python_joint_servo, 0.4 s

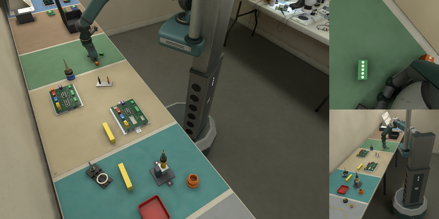R joints -30 69 69 41 -127, 599 274 0, 56 -23 -80, -74 31 -60, 9, tips 16 15 126, 19 37 111, 5 40 64. Torso joints 756. Base. Camera -426 1075 849, 33 -57 -75, -86 -51 1
arm.servo_j([-0.530, 1.208, 1.207, 0.722, -2.218])
arm.gripper.move(0.009)
arm.move_thumb(0.016, 0.015, 0.126)
arm.move_index(0.019, 0.037, 0.111)
arm.move_middle(0.005, 0.040, 0.064)
torso.move(0.756)
base.move(0.000, 0.000, 0.000)

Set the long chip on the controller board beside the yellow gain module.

arm.servo_j([-0.533, 1.276, 1.060, 0.801, -1.783])
arm.gripper.move(0.000)
arm.move_thumb(0.017, 0.019, 0.126)
arm.move_index(0.020, 0.038, 0.112)
arm.move_middle(0.005, 0.041, 0.064)
